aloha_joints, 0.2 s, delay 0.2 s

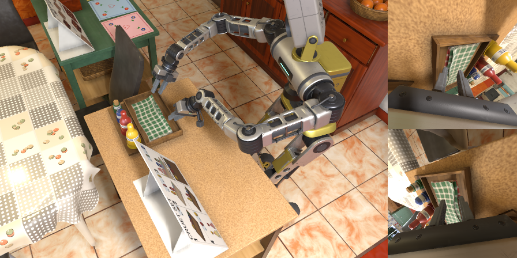R joints 64 56 -71 90 69 -53 111, 579 -281 80, 52 21 -82, -81 -16 -56, 31. L joints 79 8 -97 84 -137 58 6, 542 -94 82, 58 -30 -75, 81 17 56, 23. Torso joints 372. Base. Camera 708 842 1181, -17 -60 -78, -96 26 0
[1.385, 0.131, -1.692, 1.467, -2.384, 1.012, 0.098, 0.21, 1.113, 0.982, -1.235, 1.570, 1.204, -0.927, 1.933, 0.28, 0.372, 0.000, 0.000, 0.000]

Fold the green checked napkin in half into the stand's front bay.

[1.492, 0.147, -1.573, 1.475, -2.013, 1.112, -0.033, 0.50, 1.310, 0.952, -1.248, 1.536, 1.383, -1.282, 1.906, 0.51, 0.371, 0.000, 0.000, 0.001]
